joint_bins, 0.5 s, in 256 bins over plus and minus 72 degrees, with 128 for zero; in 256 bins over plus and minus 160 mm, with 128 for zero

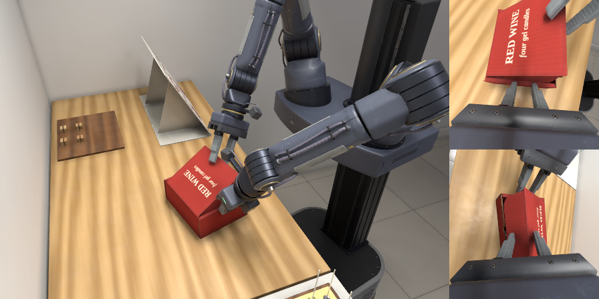R joints -44 50 -31 118 -41 -15 -33, 489 -15 135, 51 30 -81, 84 6 55, 40. L joints 24 58 29 88 -23 38 -75, 532 106 79, 4 -51 -86, -100 -8 0, 30. Torso joints 580. Base. Camera 895 666 726, -43 -70 -58, -85 52 0

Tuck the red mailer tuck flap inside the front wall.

125 136 123 129 135 118 125 85 128 128 128 128 128 128 128 71 128 128 128 128
